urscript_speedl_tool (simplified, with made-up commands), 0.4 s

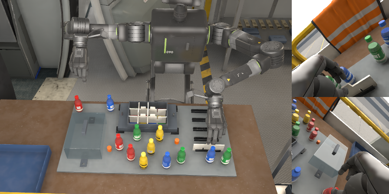R -266 873 946, 0 100 -6, -3 -6 -100, 20, tips 15 23 125, 15 71 125, 6 44 75, -10 40 66, -22 39 60. L 269 1000 699, -1 95 -31, 3 31 95, 15, tips 15 -32 125, 23 -62 126, 6 -61 125, -10 -40 66, -22 -39 59. Base. Camera 1087, 0 73 69, 100 0 0

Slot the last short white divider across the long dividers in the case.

right: speedl(in_tool([0.000, 0.000, 0.000, 0.00, 0.00, 0.00]), a=5)
right: rq_move(203)
right: set_thumb([0.000, 0.000, 0.000])
right: set_index([0.000, 0.000, 0.000])
right: set_middle([0.000, 0.000, 0.000])
right: set_ring([0.000, 0.000, 0.000])
right: set_little([0.000, 0.000, 0.000])
left: speedl(in_tool([0.000, 0.011, 0.042, 0.00, 0.00, 0.00]), a=5)
left: rq_move(216)
left: set_thumb([0.000, 0.000, 0.000])
left: set_index([0.000, 0.000, 0.000])
left: set_middle([0.000, 0.000, 0.000])
left: set_ring([0.000, 0.000, 0.000])
left: set_little([0.000, 0.000, 0.000])
set_base([0.000, 0.000, 0.000])
